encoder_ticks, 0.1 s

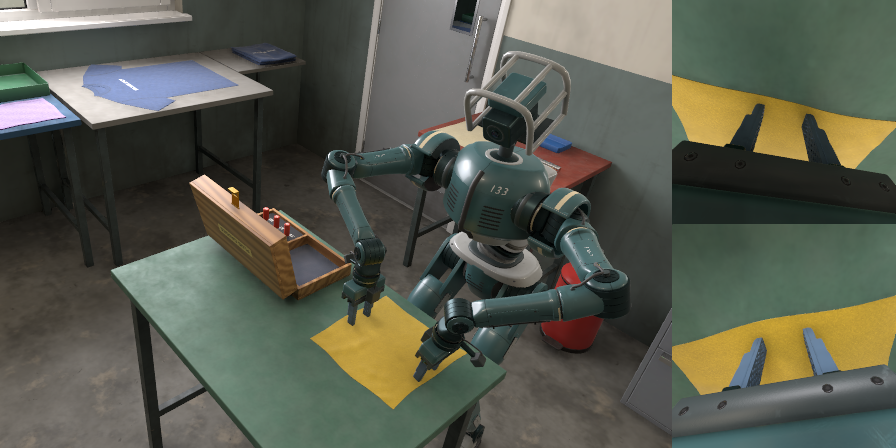R joints 93 18 -107 88 -87 74 -21, 473 -45 13, 0 0 -100, -100 0 0, 47. L joints 100 45 -117 97 -76 60 -44, 476 190 15, 0 -21 -98, 100 0 0, 48. Torso joints 318. Base. Camera 1329 676 988, -60 -60 -53, -74 66 10
3103,2255,834,3049,1059,2893,1806,47,3185,2559,713,3153,1184,2734,1547,48,318,0,0,2048

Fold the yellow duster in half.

3095,2252,829,3043,1053,2886,1804,47,3178,2556,711,3148,1181,2728,1548,48,317,0,0,2048
